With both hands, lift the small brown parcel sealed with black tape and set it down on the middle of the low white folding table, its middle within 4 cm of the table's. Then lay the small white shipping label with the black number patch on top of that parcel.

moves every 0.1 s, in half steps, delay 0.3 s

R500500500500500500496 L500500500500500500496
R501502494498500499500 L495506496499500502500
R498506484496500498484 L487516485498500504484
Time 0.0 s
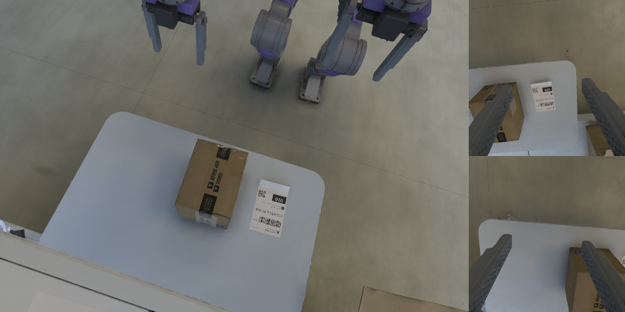C567 R484622358500600500595500470080e520493424 L561599336500600500595500470080e609484410

R498514466493498497500 L474532471494500508500
R497522448487496494484 L462550454492500514484
R496530430482496492500 L449564442490500517500
R494536416478494490482 L442572434489500519483
R494538407478494490500 L439574431487500518500
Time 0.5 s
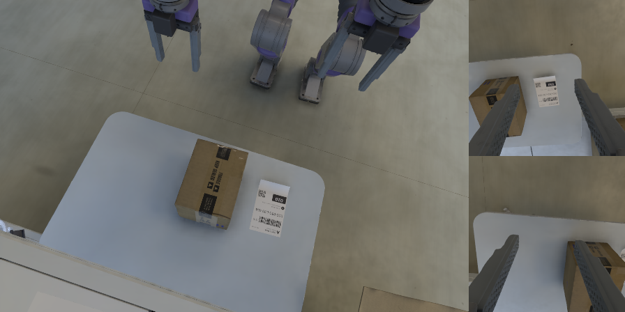C567 R484624353502600496596497471057e519495422 L556605332495600497595504470056e607486407

R495538405477494487481 L440574429486500520484
R496538406477494487500 L439574431486500520500
R494538407476494489489 L439574431486500520489
R495534414478496490500 L442572434486500520500
R494528427480496491495 L448566439489500519495
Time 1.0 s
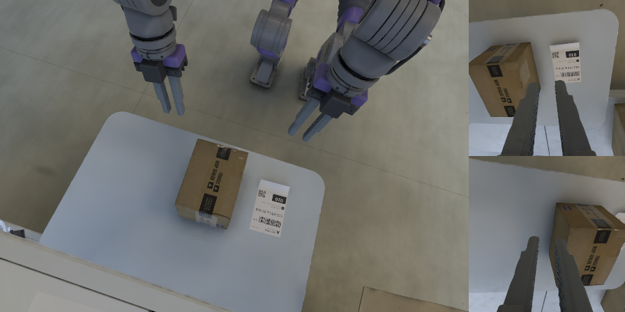C567 R483634329513597477596482478015e513507412 L541624313478597486593517469017e598500391

R496522446485496493500 L460550453492500514500
R499514464491498496500 L473532468494500508500
R500506480494500499500 L485516484496500505500
L494506493
L498500499499500502500
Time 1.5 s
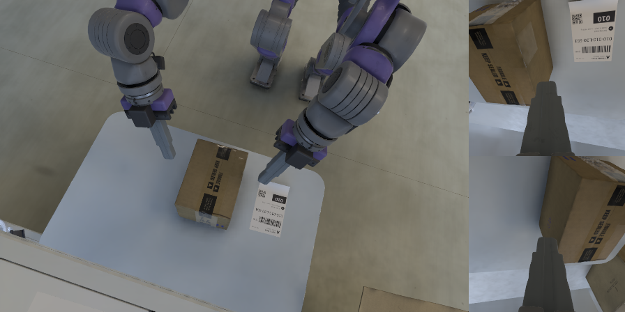C567 R481642310521590463595472486000e507523403 L527641298464590477590528466000e591520379

hold
L502500501
R500510500 L500510500
R502524501 L499524502
R504542500501500498500 L497540501
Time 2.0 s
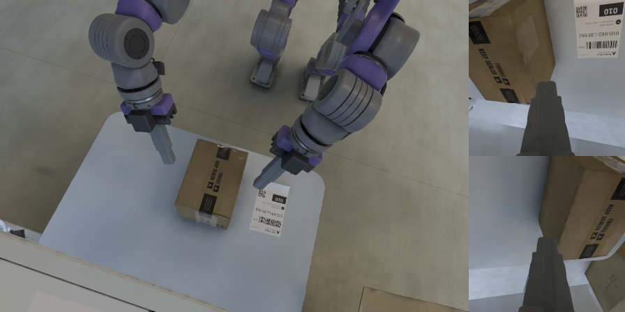C567 R481643308521589461595471486000e507525403 L526643297462589476589529466000e590523378

R505554498 L495554502
R512550497 L488550503
R522536495 L477536507
R527520494 L474518508
R525508494 L475508506
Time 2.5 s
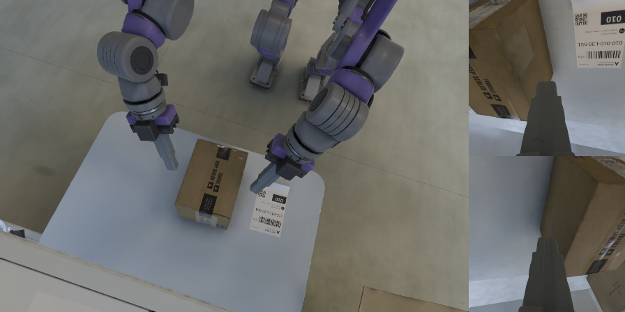C567 R482651308522589461595471486000e506531400 L525651297462589476589529466000e588528376

R515502496 L485502504
R507502499 L493502501
hold
hold
R507502499 L492500503
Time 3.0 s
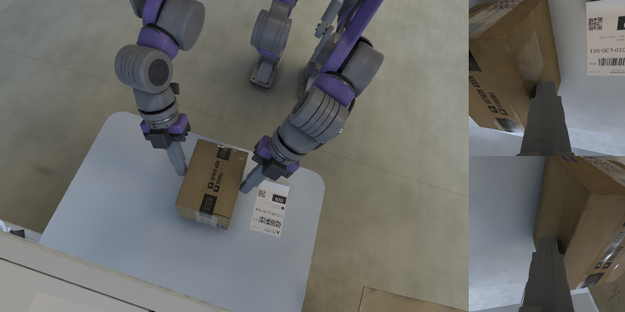C567 R487656307522589461595471486000e508534399 L520656298462589476590529466000e585533375

R510500498 L490500502
R510496498 L490496502
R510490498 L492490503
R508478497 L492476503
R507466494 L488464501
R501454492 L486454498
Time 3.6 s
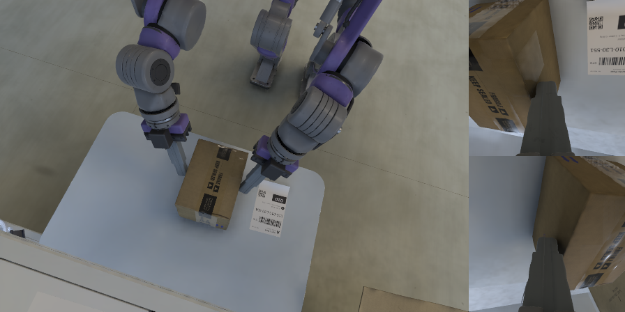C567 R487656307521590461595472486000e508533399 L520656298463590476590528466000e585533376

R499446488 L481448494
R495448482 L478448490
R493456481 L477454487501502503500
R495466482 L477466487
R496476485 L480478491
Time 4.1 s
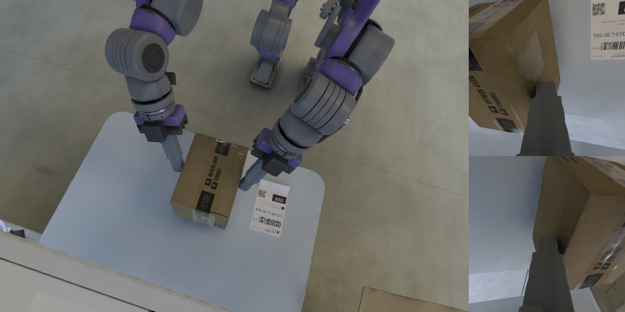C567 R486645305521590461595472486000e509527401 L518645296463590476590528466000e586527377

L485488495
hold
R508498497
hold
R506498496
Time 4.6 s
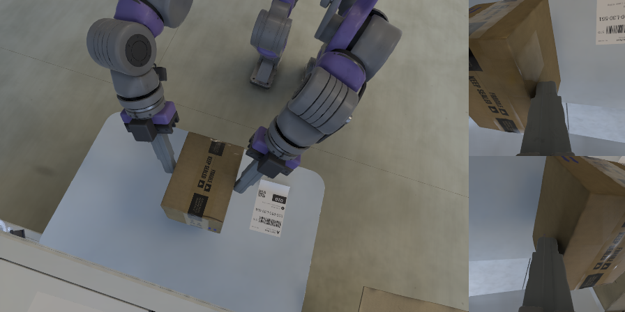C567 R483639302521590461595472486000e509525402 L515639293463590476590528466000e586526378

R500502489 L485502495
R492508479 L476506485
R482520468 L466520474
R477532463 L461532469
R485546471 L469546477
R497552483 L479552488
R503548493 L488548497
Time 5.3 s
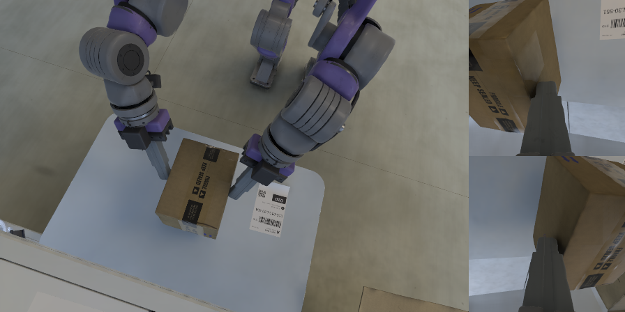C567 R481640299521590461595472486000e507531400 L513640291463590476590528466000e584531377

R508542497 L490542502
R510530498 L492530503
R510520498 L494518504
L494508504
hold
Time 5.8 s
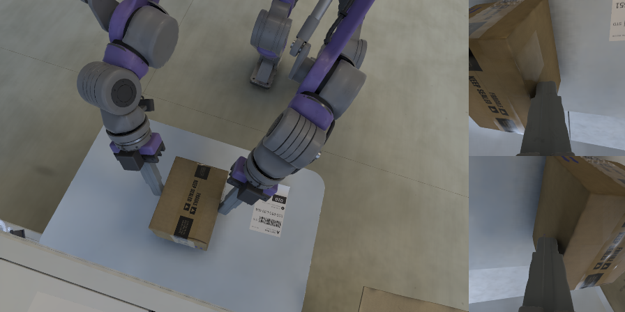C567 R476654294521590461595472486000e504545397 L509654286463590476590528466000e582546374

R508504497 L492502503
hold
R506502496 L494502504
R496502498 L504502500
R483500503499500497511 L518502499501498503510
R465490515 L534502502503486503506
R450476528500500500533 L543504511504474506505
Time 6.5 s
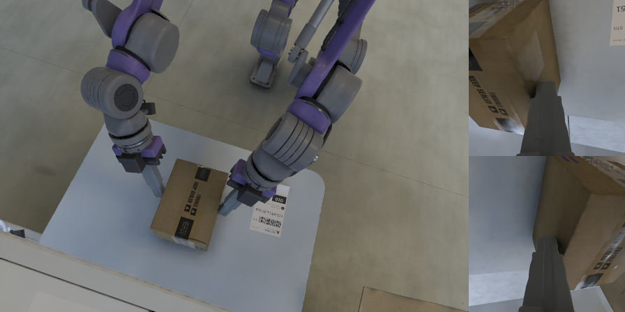C567 R476656294521590461595471486000e504547397 L509656286462590476590529466000e581547374

R444462541 L540508523504462511500
R443454549500500500530 L537512530507452514506
R441452552 L535512534507450514500
R441452552500500500527 L535512534508450512504
R445454550 L535512534508448512500
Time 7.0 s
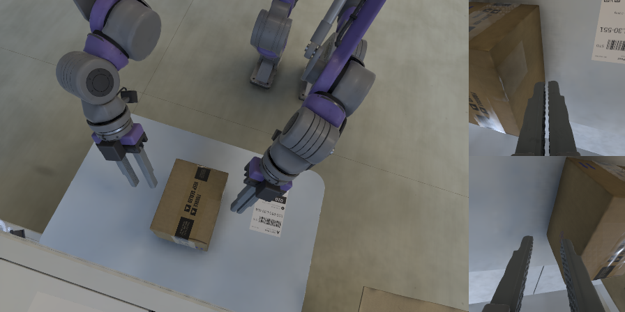C567 R467651300522589461595471486033e500544400 L517657288462588471592534483003e584541374

R452458544500498500511 L538514533508448512500
R464470530 L537514534508448512500
R478482519 L535514534509448515504
R491492509 L537514534509448515500
L540514533508448512503
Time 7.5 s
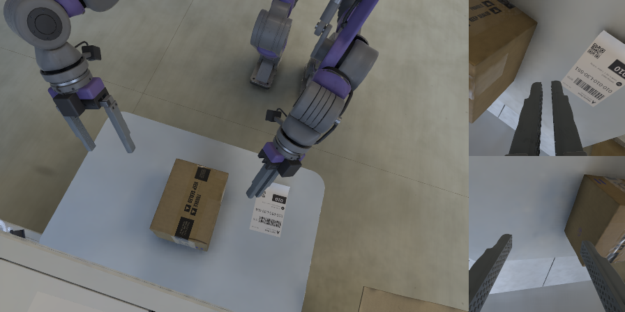C567 R452639313522589460595470486080e495532407 L527661297468586460584545530010e585534376

R500500500 L537514534508448512500
L535514534508448512500
L535514534508452512500
L532512530506456511503
L525510522505466509500
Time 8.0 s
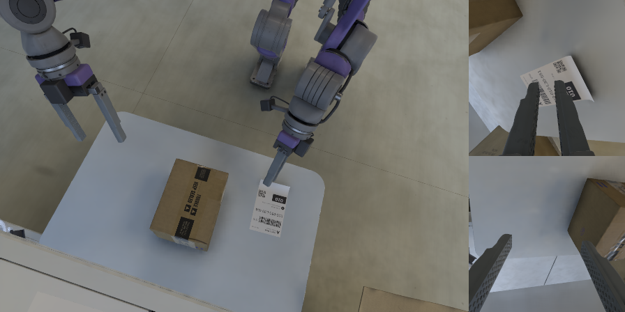C567 R449636316522589461595470487080e494530408 L537664307478585452553551567017e583531377

L513506515504478506500
L506504507
hold
hold
hold
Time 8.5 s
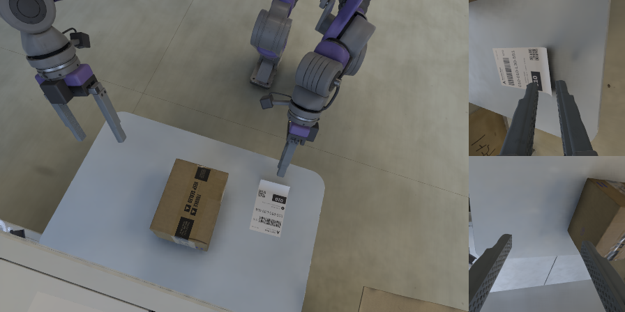C567 R449636316522589461595471487080e494530408 L544667314487586450522551583020e582531378

L499510493
L497520488
L495530482
L494534480503498499500
L495530478
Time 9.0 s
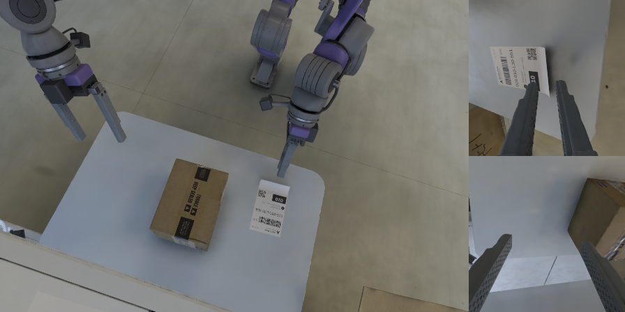C567 R449636316522589461595471487080e494530408 L544669313488586451521551583020e582532378

L495522478
L495512482
L495504487
L497500492
hold
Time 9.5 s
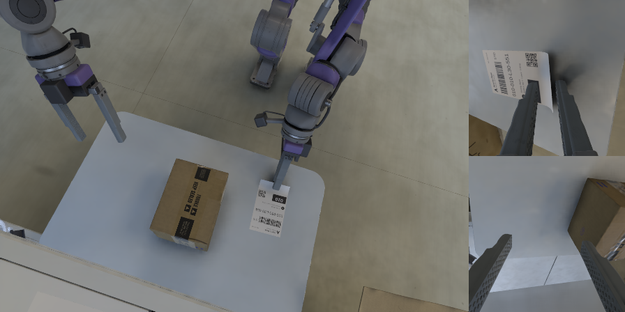C567 R449636316522589461595471487080e494530408 L543676307489587452521550584020e581541376

hold
L500500500500500500480
hold
hold
hold
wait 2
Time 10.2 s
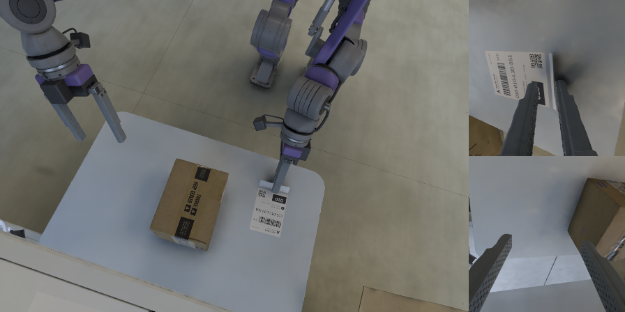C567 R449636316522589461595471487080e494530408 L542676306489587452520550584019e581542375

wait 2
L499486497
L498468495
L497448488
L495434478
L491426467499500502500
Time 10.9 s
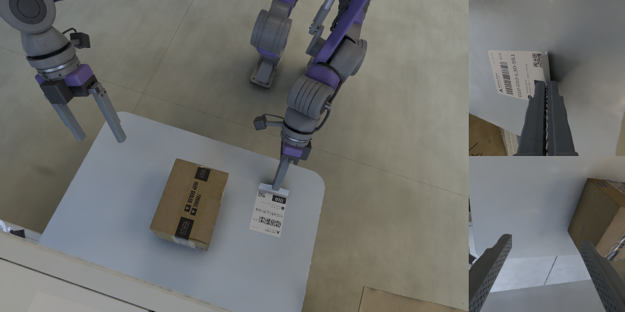C567 R449636316522589461595471487080e494530408 L542674306489587452521550584001e581541375

L488420459
L488412464497502501500
L488406477496502500500
L487400490496500500500
L480400495495500502500
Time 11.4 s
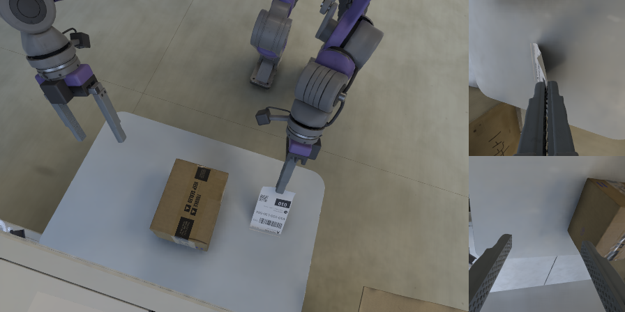C567 R449636316522589461595471487080e494530408 L540655298488587452520550584001e585528378

L463408499492500503500
L444420499490500502500
L422442498490500502500
L408464496490500502500
L399482496490500502500
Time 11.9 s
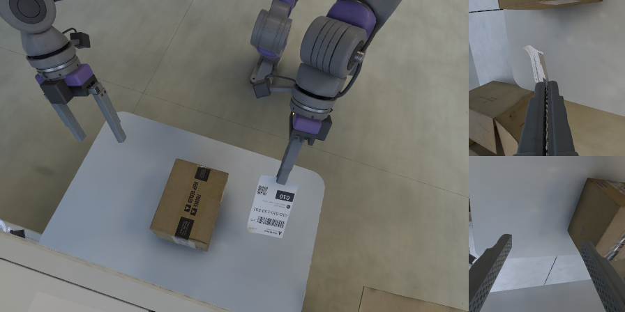C567 R449636316522589461595471487080e494530408 L533629296487584447520554581001e589511386

L398492498490500502500
L400498499492502503500
L406500499492502503500
L430500499
L456500500496500500500
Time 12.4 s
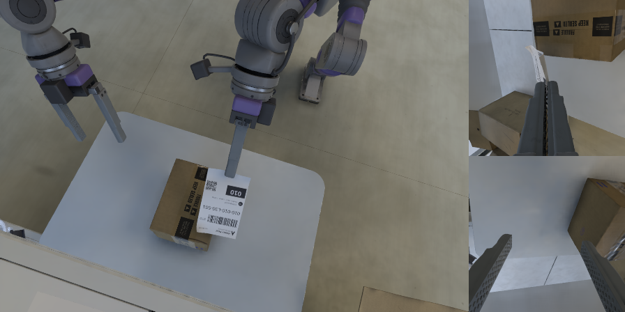C567 R449636316522589461595471487080e494530408 L507622295485579441519561577001e580515389

L478498499497500501500
hold
L500500500
hold
hold
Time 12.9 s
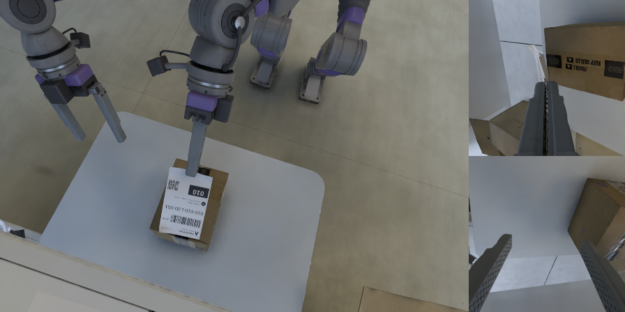C567 R449636316522589461595471487080e494530408 L494621295484577438519564574001e573523390

L502516501
L502532505
L504544515
L508550526
L508552530
L508550532
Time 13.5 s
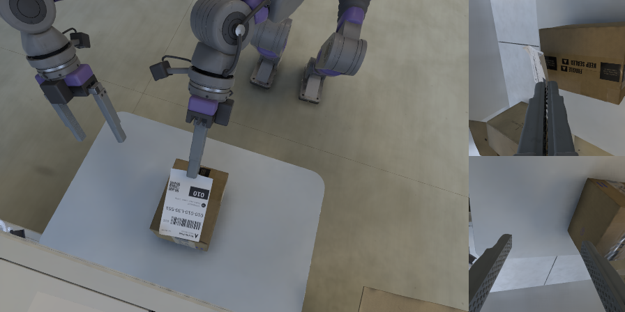C567 R449636316522589461595471487080e494530408 L494626295484577438519564574001e572524390

L506548527
L505544518
L503538512
L502530510
L502516505
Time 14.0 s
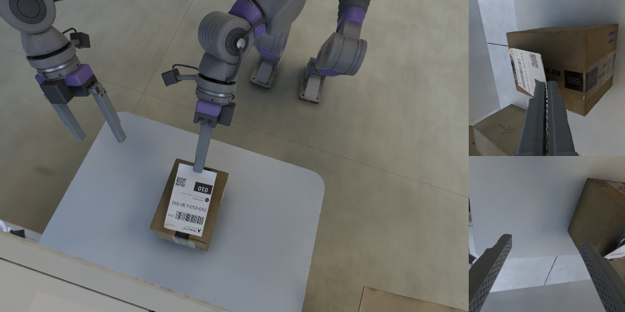C567 R449636316522589461595471487080e494530408 L496640303484576437519565574001e569529389

hold
L500502500
hold
hold
L500498500500500500515
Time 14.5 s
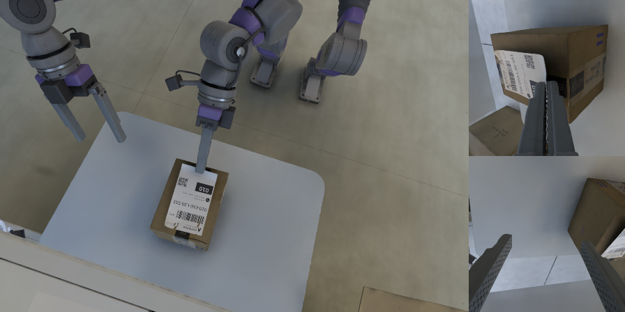C567 R449636316522589461595471487080e494530408 L497645304484576438519564574001e568532389

hold
hold
hold
L499500502
L502494510
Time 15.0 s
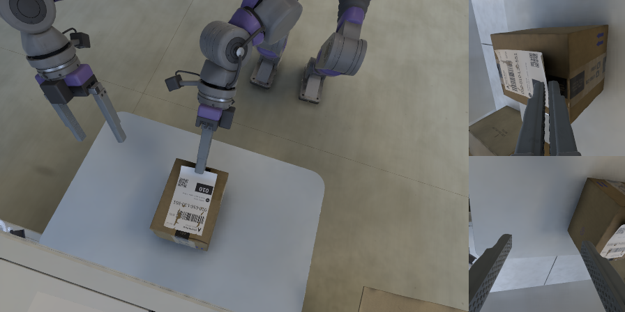C567 R449636316522589461595471487080e494530408 L496645304484577438519564574011e568533389

L508484521500500500518
L515468531
L520454538500500500524
L523446537
L526442534500500500525
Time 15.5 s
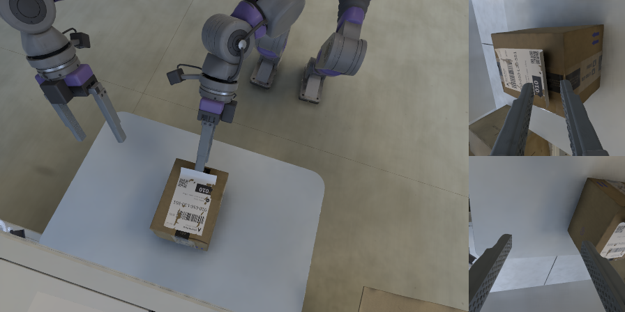C567 R449636316522589461595471487080e494530408 L497643307484577438519564574030e569530390

L527442532
L524446529500500500512
L519458522
L511474514
L506488507
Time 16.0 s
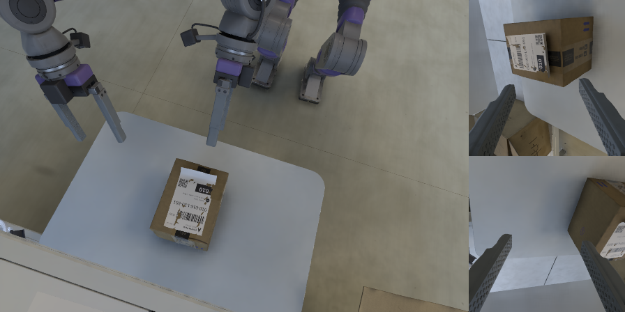C567 R449636316522589461595470487080e494530408 L504629316484576438519564574073e575514395

hold
hold
hold
hold
hold
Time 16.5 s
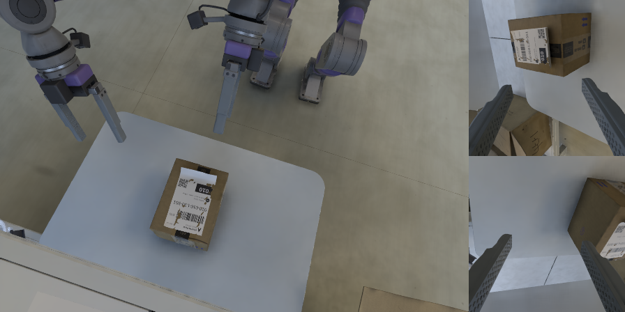C567 R449636316522589461595471487080e494530408 L507622320484576438519564574080e578507398

hold
hold
hold
hold
hold
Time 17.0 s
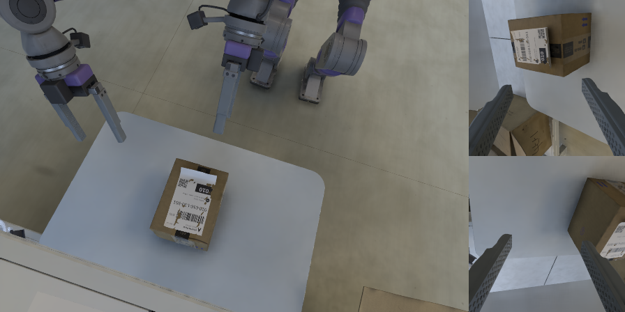C567 R449636316522589461595471487080e494530408 L506623320484576438519564574080e578507398

done
